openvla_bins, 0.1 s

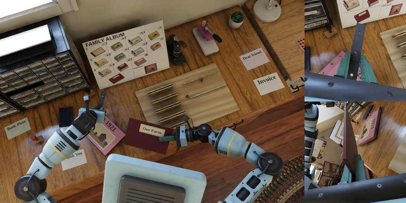R 46 179 1318, -97 14 18, 11 -43 90, 4. L -256 34 1302, 11 -27 96, 98 17 -7, 23. Base. Camera 1435, 0 -32 -95

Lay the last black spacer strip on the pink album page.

128 128 128 128 128 128 0 128 128 128 128 128 128 40 127 135 128
